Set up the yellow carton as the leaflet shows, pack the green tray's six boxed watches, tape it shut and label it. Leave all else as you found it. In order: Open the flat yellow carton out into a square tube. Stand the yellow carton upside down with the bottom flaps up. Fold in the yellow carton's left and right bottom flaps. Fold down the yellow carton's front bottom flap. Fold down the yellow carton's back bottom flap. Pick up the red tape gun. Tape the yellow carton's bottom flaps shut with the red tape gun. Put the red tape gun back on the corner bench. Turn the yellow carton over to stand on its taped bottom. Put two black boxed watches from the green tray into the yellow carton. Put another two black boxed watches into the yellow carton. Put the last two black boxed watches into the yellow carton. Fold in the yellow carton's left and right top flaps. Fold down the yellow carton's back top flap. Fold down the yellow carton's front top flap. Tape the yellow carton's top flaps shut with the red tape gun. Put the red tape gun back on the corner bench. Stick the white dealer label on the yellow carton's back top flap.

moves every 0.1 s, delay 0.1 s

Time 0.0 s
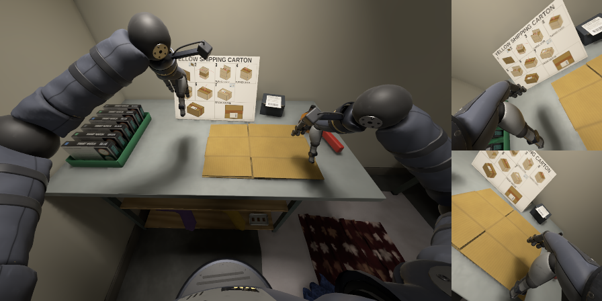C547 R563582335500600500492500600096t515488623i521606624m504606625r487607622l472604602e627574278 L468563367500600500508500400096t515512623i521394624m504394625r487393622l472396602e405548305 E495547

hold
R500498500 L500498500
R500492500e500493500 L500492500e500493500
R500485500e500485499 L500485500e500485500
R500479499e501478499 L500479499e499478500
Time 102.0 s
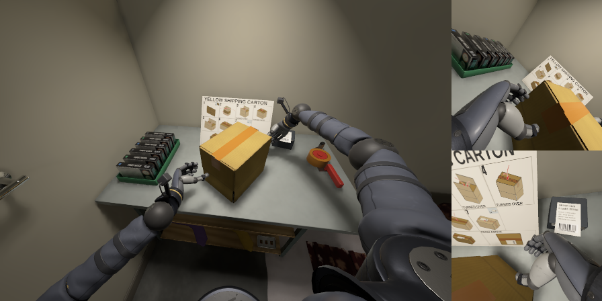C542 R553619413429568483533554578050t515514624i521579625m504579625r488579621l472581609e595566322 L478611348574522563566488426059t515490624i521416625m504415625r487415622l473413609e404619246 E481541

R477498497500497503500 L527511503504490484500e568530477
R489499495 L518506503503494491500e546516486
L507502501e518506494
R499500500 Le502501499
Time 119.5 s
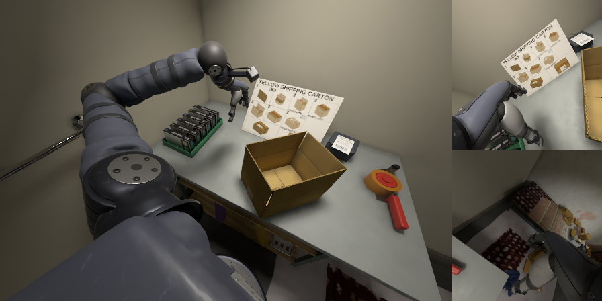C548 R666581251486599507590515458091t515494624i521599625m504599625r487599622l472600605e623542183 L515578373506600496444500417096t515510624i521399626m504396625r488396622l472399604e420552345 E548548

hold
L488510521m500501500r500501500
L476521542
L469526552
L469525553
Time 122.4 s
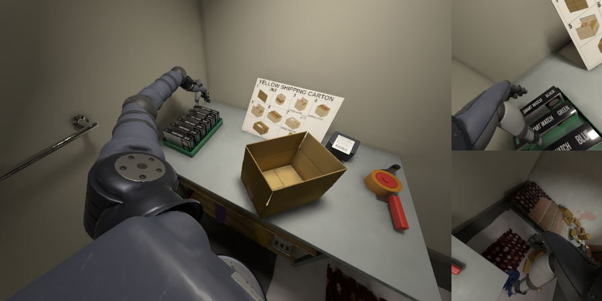C548 R666581251486599507590515458091t515494624i521599625m504599625r487599622l472600605e623542183 L470617447506600496445500416096t515510624i521399626m504397625r488396622l472399604e436565353 E548548

L498523500
L499519500
L500515500
L500513500t500494501i500501500m500504500r500504500l500504502
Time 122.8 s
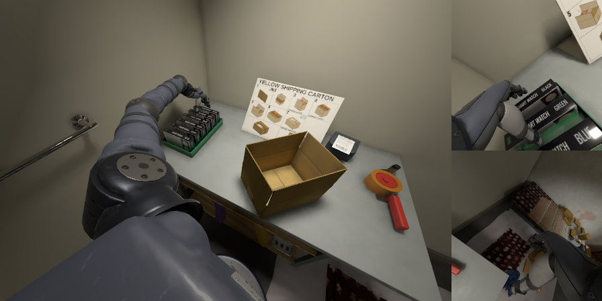C548 R666581251486599507590515458091t515494624i521599625m504599625r487599622l472600605e623542183 L469626447506600497445501416096t515510624i521399626m504397625r488396622l472399604e437567353 E548548

L500508500t500493501m500505500r500505500
L500505500i500505499m500505500r500505500l500504502
L500504500t500496500i500494498m500505500r500505500l500502501
L500504500t500497500i500493498m500505500r500505500l500503501
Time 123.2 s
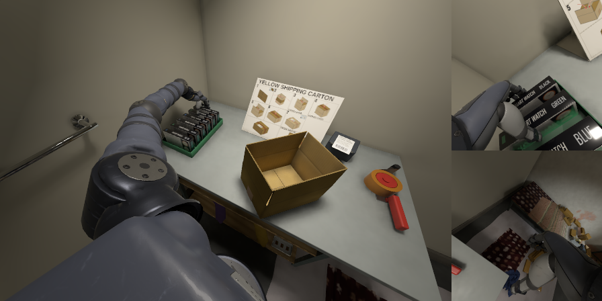C548 R666581251486599507590515458091t515494624i521599625m504599625r487599622l472600605e623542183 L469629447506600497445501416085t515503625i521405627m504402625r488401622l472404607e439569353 E548548

L500504500t500502500m500505500r500505500
L501505500t500499500i500503500m499500500r500504500l500501500
L501504500t500492501i500509502m500501500
L500502500t501483501i500511502m500502500
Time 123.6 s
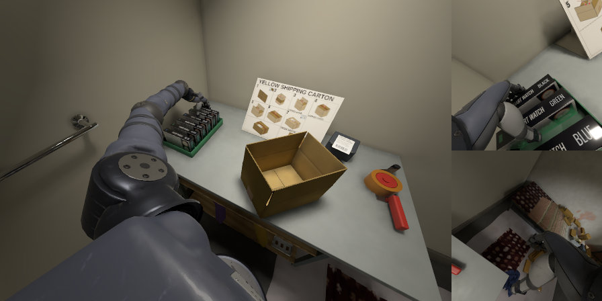C548 R666581251486599507590515458091t515494624i521599625m504599625r487599622l472600605e623542183 L469631447506600497445501416084t515503625i521400626m504406625r488407622l472407607e440570353 E548548

L499501500t501479500i500511501m500505500
Lm500504500l500500501
Lt500487499i500508500m500506500r500504500l500504502
Lt500492498i500508499m500507499r500508500l500508502
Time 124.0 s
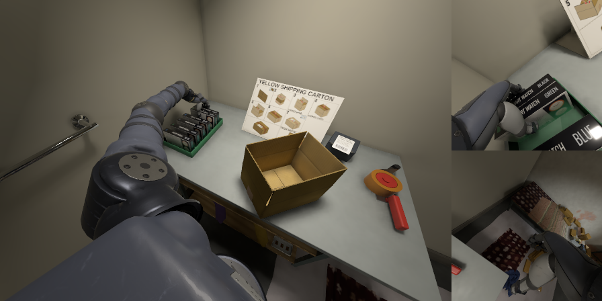C548 R666581251486599507590515458091t515494624i521599625m504599625r487599622l472600605e623542183 L469632447506600497445501416058t516484625i521411627m504410625r488408622l472405607e440570353 E548548

Lt500490498i500511499m500509499r500510500l500509502
Lt500488498i500511499l500501500
Lt500484497i500511499m500508500r500506500l500501500
Lt500482497r500502500
Lt500481496i500511499m500507500l500501500
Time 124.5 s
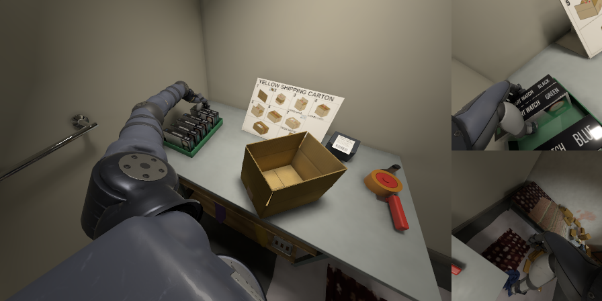C548 R666581251486599507590515458091t515494624i521599625m504599625r487599622l472600605e623542183 L469632447506600497445501416054t516485625i521415626m504416625r488417622l472413609e440570353 E548548

Ll500501500
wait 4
Lt501481497
hold
hold
Li499510499
hold
hold
Lm501507499
hold
hold
Lt500481497m500507499
hold
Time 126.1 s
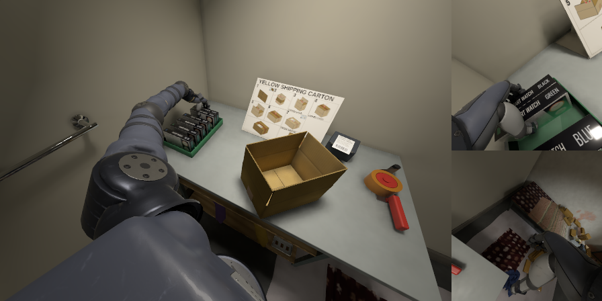C548 R666581251486599507590515458091t515494624i521599625m504599625r487599622l472600605e623542183 L469632447506600497445501416054t516485624i521415626m504416625r488416622l473415609e440570353 E548548

hold
hold
hold
hold
hold
Li500510500
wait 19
Lr500502499
hold
hold
Lr500502500
hold
hold
hold
Li500510499m500507498
hold
L500495499
L500488499
L500479500
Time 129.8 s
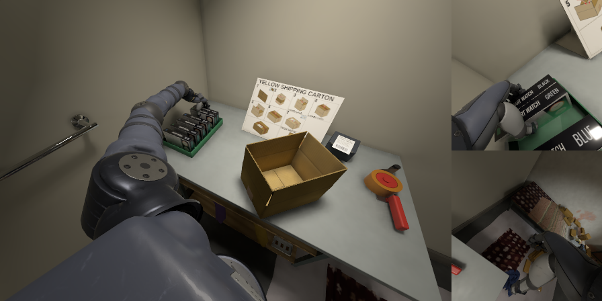C548 R666581251486599507590515458091t515494624i521599625m504599625r487599622l472600605e623542183 L469631447506600497445501416054t516485624i521415626m504416625r488417621l473415609e440570353 E548548

L500472500t500481497
L500467499
L500462499
L508462492500501499500
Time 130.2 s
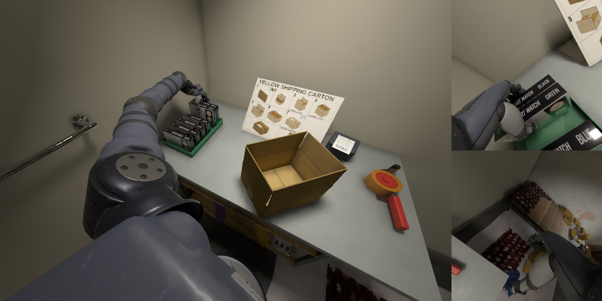C548 R666581251486599507590515458091t515494624i521599625m504599625r487599622l472600605e623542183 L469619447506600497445501416054t516485624i521416626m504416625r488417621l473415609e436566352 E548548

L521466479500504498500
L531471468500507498500t500481497m501507499
L533473464500508497500
L532474463499507497500
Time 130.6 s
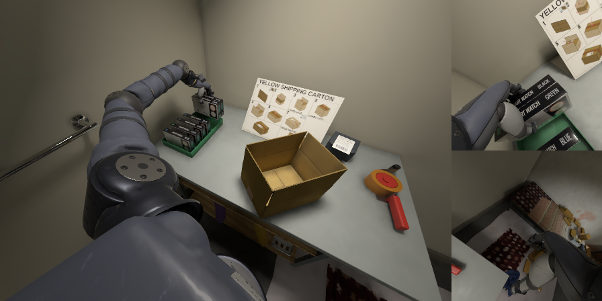C548 R666581251486599507590515458091t515494624i521599625m504599625r487599622l472600605e623542183 L479606438508600497440502420054t515485624i521416626m504416625r488417621l473415609e428560349 E548548

L531475462499507498500m500507499
L531475461499507498500
L530476460499507498500
L530477459498507498500
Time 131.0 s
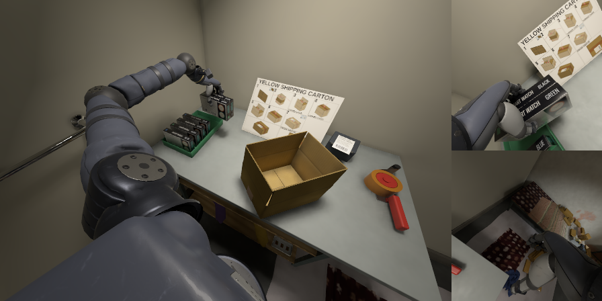C548 R666581251486599507590515458091t515494624i521599625m504599625r487599622l472600605e623542183 L492596422510599495432503427054t515485624i521416626m504416625r488417621l473415609e420554345 E548548

L529477459498507498500
L529477459499506499500
L529479459499506499500
L528480458498507499500
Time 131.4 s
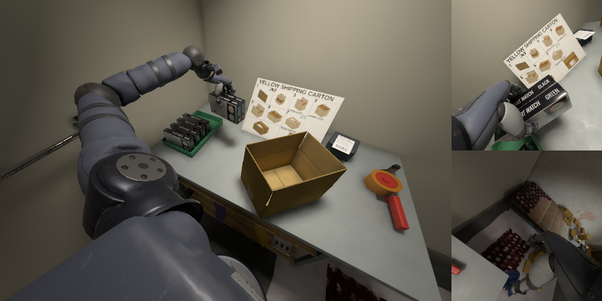C548 R666581251486599507590515458091t515494624i521599625m504599625r487599622l472600605e623542183 L504587404511599493426504433054t515485624i521416626m504416625r488417621l473415609e418551343 E548548

L528480457498507499500
L528480457498507499500
L528481457498508499500
L528482456498508499500e511504510
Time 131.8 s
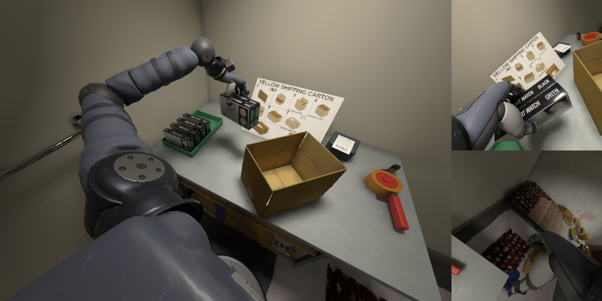C548 R666581251486599507590515458091t515494624i521599625m504599625r487599622l472600605e623542183 L515579386511599489419503441054t515485624i521416626m504416625r488417621l473415609e419552345 E548548

L528483456498508499500e515505510
L528483456498508500500e520505513
L528485456498508500500e525507514
L528485456499508500500
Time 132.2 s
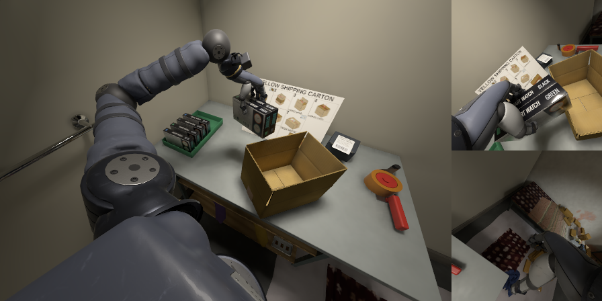C548 R666581251486599507590515458091t515494624i521599625m504599625r487599622l472600605e623542183 L527572367510598486413502451054t515485624i521416626m504416625r488417621l473415609e426554349 E548548

L528486455499509499500t501481497
L529487455498510499500
L529489455498511500500
L530491455499511500500
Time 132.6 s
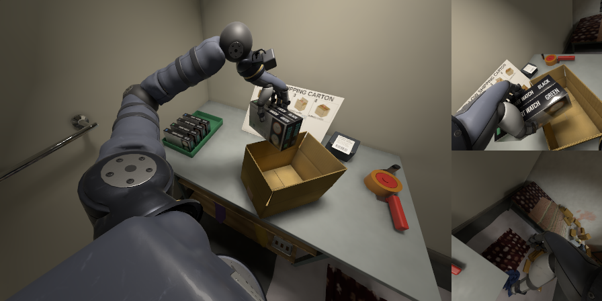C548 R666581251486599507590515458091t515494624i521599625m504599625r487599622l472600605e623542183 L539567348509598483407502463054t515485624i521416626m504416625r488417621l473415609e439557355 E548548

L531492455499512500500
L524494465499510500500e535500507
L511497483e515498503
L502498496
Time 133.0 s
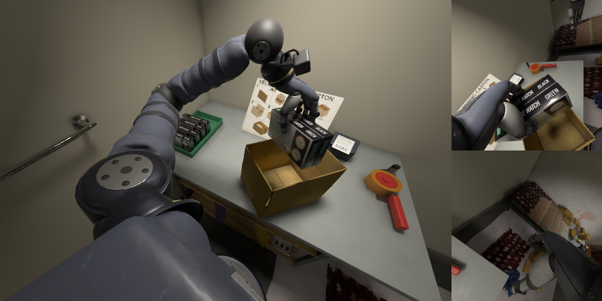C548 R666581251486599507590515458091t515494624i521599625m504599625r487599622l472600605e623542183 L549564331505598481403501477054t515485624i521416626m504416625r488417621l473415609e457559359 E548548

hold
hold
hold
L500499500
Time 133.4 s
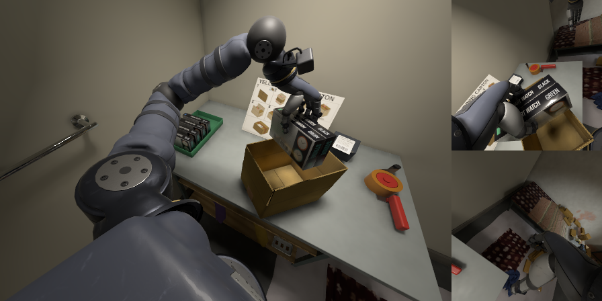C548 R666580251486599507590515458091t515494624i521599625m504599625r487599622l472600605e623542183 L550564331506598480403501477054t515485624i521416626m504416625r488417621l473415609e458558359 E548548

hold
Le494493500
Le489485500
Le486479498
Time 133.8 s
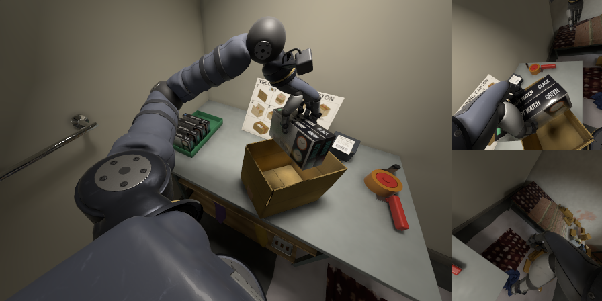C548 R666581251486599507590515458091t515494624i521599625m504599625r487599622l472600605e623542183 L550564331506598480403501477054t515485624i521416626m504416625r488417621l473415609e457557359 E548548

Re500501499 Le487478498
Le486476498
Le488477497
Le490481497
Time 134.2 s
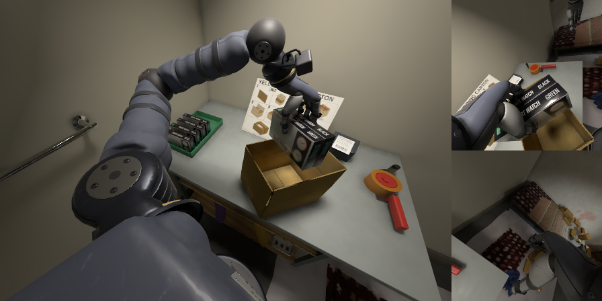C548 R666581251486599507590515458091t515494624i521599625m504599625r487599622l472600605e623542183 L550564331506598480403501477054t515485624i521416626m504416625r488417621l473415609e452548359 E548548

Le492480496
Le492481496
Le493482496
Le493483496
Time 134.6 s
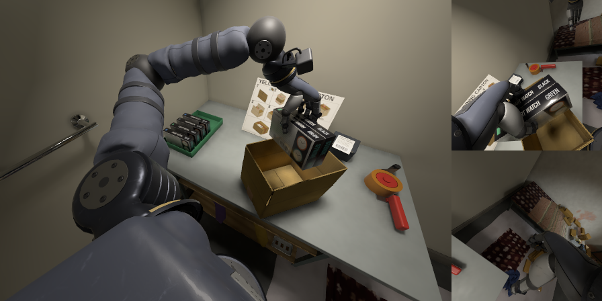C548 R666581251486599507590515458091t515494624i521599625m504599625r487599622l472600605e623542183 L550564331506598480403501477054t515485624i521416626m504416625r488417621l473415609e449540357 E548548

hold
hold
hold
hold
hold
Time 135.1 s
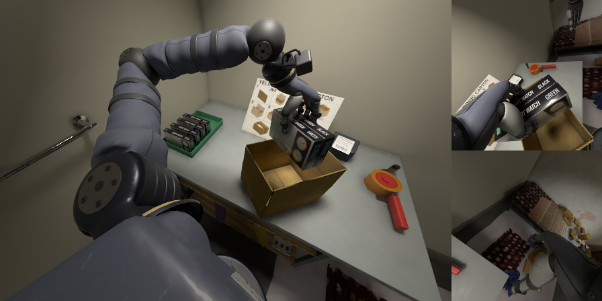C548 R666581251486599507590515458091t515494624i521599625m504599625r487599622l472600605e623542183 L550564331506598480403501477054t515485624i521416626m504416625r488417621l473415609e447536356 E548548

hold
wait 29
L499509496499500499500
L498520493498499499500
L498526493498499500500
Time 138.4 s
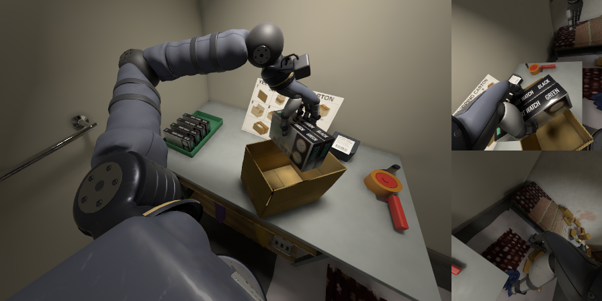C548 R666581251486599507590515458091t515494624i521599625m504599625r487599622l472600605e623542183 L549567330506598480403502477054t515485624i521416626m504416625r488417621l473415609e447536356 E548548

L498525497499499500500e496504499
L498522504501499500500e495505499
L497520507503500501500e495507500
L499522503505500502500e503504501
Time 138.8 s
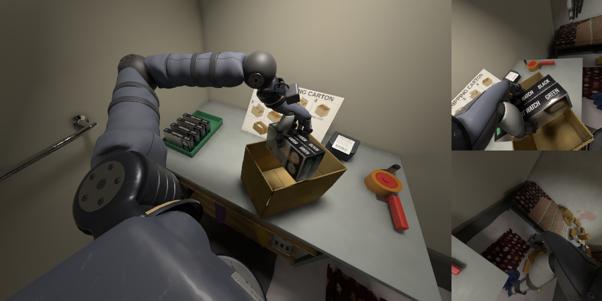C548 R666581251486599507590515458091t515494624i521599625m504599625r487599622l472600605e623542183 L549577330506598480403501476054t515485624i521416626m504416625r488417621l473415609e445539356 E548548

L501527497507500502500
L501537493507500502500
L500546492506500502500
L499551493504500503500
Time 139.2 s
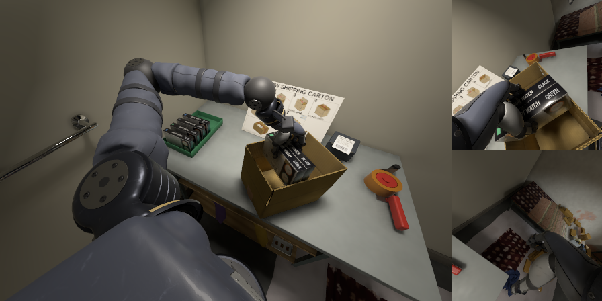C548 R666581251486599507590515458091t515494624i521599625m504599625r487599622l472600605e623542183 L549591330503599489403500476054t515485624i521416626m504416625r488417621l473415609e447542357 E548548

L501552496503500504500
L503552499501500505500e520514504
L505551500499500506500t501481497e520514505
L504547501498500505500e519515502
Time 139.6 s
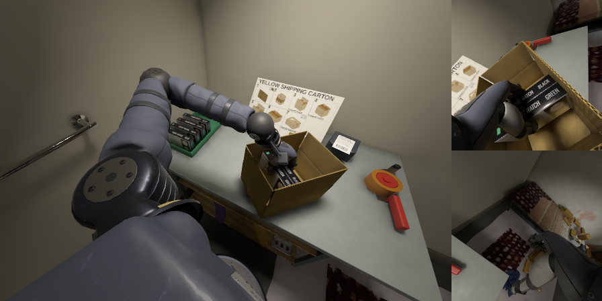C548 R666580251486599507590515458091t515494624i521599625m504599625r487599622l472600605e623542183 L549613328497600492403495476054t516485624i521416626m504416625r488417621l473415609e453548359 E548548

L501540500499500504500e512515502
L493526498499500504500e503509501
L486513495499500504500e496502500
L487507496499500503500
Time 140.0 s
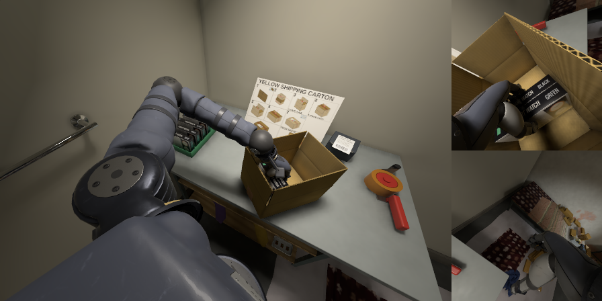C548 R666581251486599507590515458091t515494624i521599625m504599625r487599622l472600605e623542183 L548628328490599489404487476054t516485624i521416626m504416625r488417621l473415609e459554359 E548548

L491508497
L496506499500500501500
Lm500507499
hold
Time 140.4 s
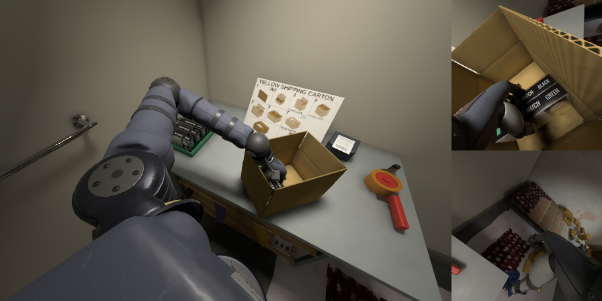C548 R666580251486599507590515458091t515494624i521599625m504599625r487599622l472600605e623542183 L545631327488599489404486477054t516485624i521416625m504417624r488417621l473415609e457555360 E548548

Lr500502499
hold
Li500509500
Lr500502500
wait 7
L500500500500500500500
hold
Lt500481497i500510500
hold
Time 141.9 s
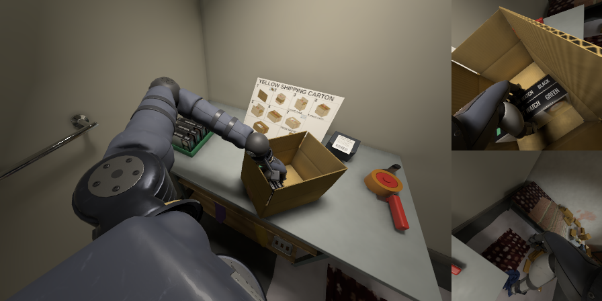C548 R666581251486599507590515458091t515494624i521599625m504599625r487599622l472600605e623542183 L545630327489599489404487477054t516485624i521416626m504417624r488417621l473415609e457555359 E548548

L500500500500500500500
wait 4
L500501500t500490499i500505500m500504500r500501500
L500502500499500502500t500501500i500501500m500501500r500501500
L500503500499499502500t500501500i500498500m500498500r500498500l500498500
Lt500502500i500497500m500497500r500497500l501500501
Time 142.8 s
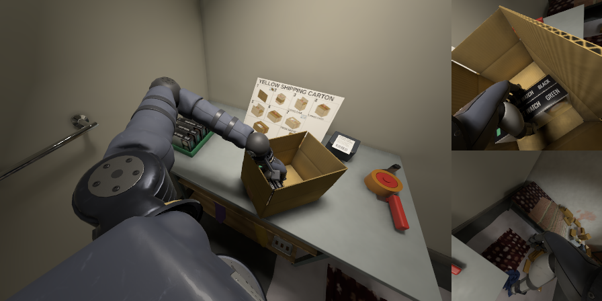C548 R666580251486599507590515458091t515494624i521599625m504599625r487599622l472600605e623542183 L545631327488599488404485477056t516488625i521416626m504416624r488417621l473415609e457555360 E548548

Lt500502500i500495500m500496500r500495500l500496500
Lt500507500i500495500m500496500
Lt500507500i500498500m500498501r500497501
Lt500504500i500502500m500500501r500499501
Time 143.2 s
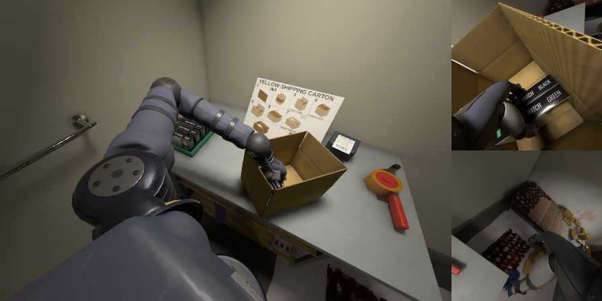C548 R666580251486599507590515458091t515494624i521599625m504599625r487599622l472600605e623542183 L545631327487598488404485476066t516492625i521410626m504412624r488412621l473411609e458555359 E548548

hold
Lt499499500
L500494500
L500484500
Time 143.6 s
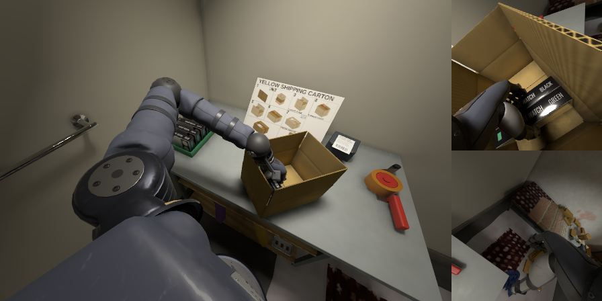C548 R666580251486599507590515458091t515494624i521599625m504599625r487599622l472600605e623542183 L545631327487598488404485476067t515495625i521413626m504412625r488412622l473411609e458555359 E548548

L501473501
L503467502
L507460503
L510454504e502478500
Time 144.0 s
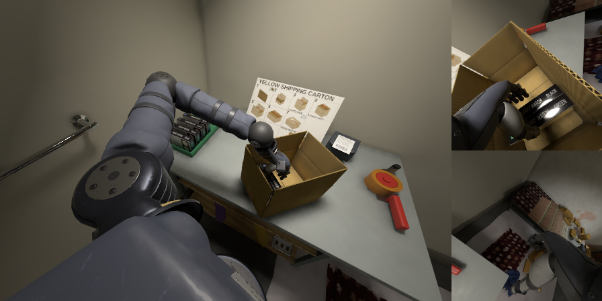C548 R666580251486599507590515458091t515494624i521599625m504599625r487599622l472600605e623542183 L546619328488599488404485476067t515495625i521413626m504412625r488412622l473411609e456551359 E548548

L512450505e506475499
L512449506
L512449507
L512449506
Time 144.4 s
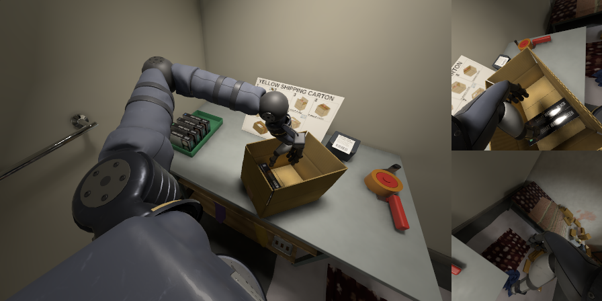C548 R666580251486599507590515458091t515494624i521599625m504599625r487599622l472600605e623542183 L551598330488599488404485476067t515494625i521413626m504413625r488412622l473411609e458541359 E548548

L498459514501496499500t500509500i500490500m500490500r500491500l500492497
L474476529503487496500t500514500i500486500m500485500r500486500l500490496
L455491541504482495500r500487500l500491496
L448500545504482495500i500494499l499493497e438516484
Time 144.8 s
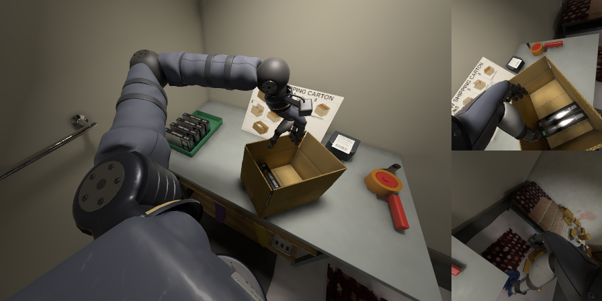C548 R666581251486599507590515458091t515494624i521599625m504599625r487599622l472600605e622542183 L546584339492599490407489464089t515505625i521401626m503401626r487401622l473403606e452537358 E548548

L450507545503485496500e443519480
L453512543502488497500e448519476
L454515542501490499500
L454516542500491499500
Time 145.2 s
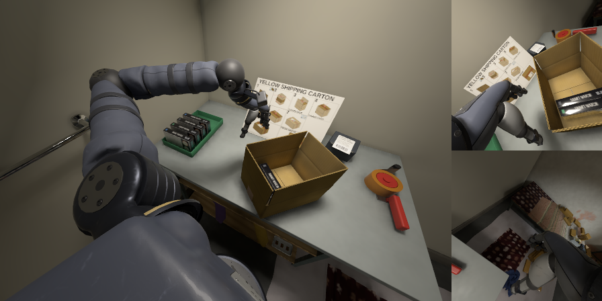C548 R666581251486599507590515458091t515494624i521599625m504599625r487599622l472600605e623542183 L526587358500600493416496446094t515508624i521400626m503398625r487397622l472399604e427545350 E548548

L453520543500492500500
L454521543500493500500
L455521543501493500500
L456521543501494500500
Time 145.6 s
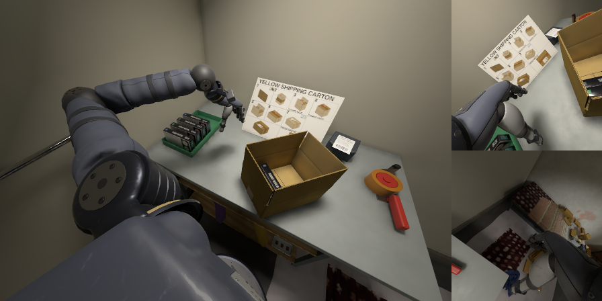C548 R666580251486599507590515458091t515494624i521599625m504599625r487599622l472600605e623542183 L507595376502600492423496436094t515508624i521400626m503398625r487397622l472399604e413552339 E548548

L456521542500494500500
L456521542500494500500e491506489
L455521543501493500500e493505492
L455520543501493499500e496503495
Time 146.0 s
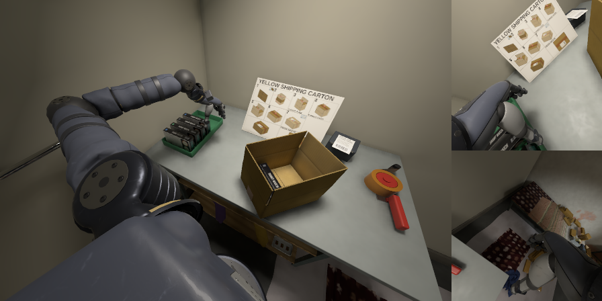C548 R666580251486599507590515458091t515494624i521599625m504599625r487599622l472600605e623542183 L488604395503600493429497430094t515508624i521400626m503398625r487397622l472399604e406555333 E548548

L455519543501492499500e499500499
L455517544502491499500e502500502
L455516544502491500500e505500505
L455514544502490499500
